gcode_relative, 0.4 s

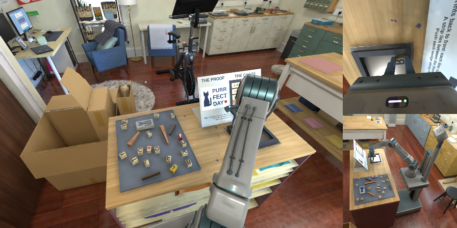R 520 -413 46, 0 0 -100, 100 0 0, 24. Base. Camera 4 126 720, 72 -21 -67, -29 -96 0

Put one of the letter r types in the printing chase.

G91 G1 X1.5 Y1.6 Z-5.2 A0.2 B0.0 C-0.1 S34.0
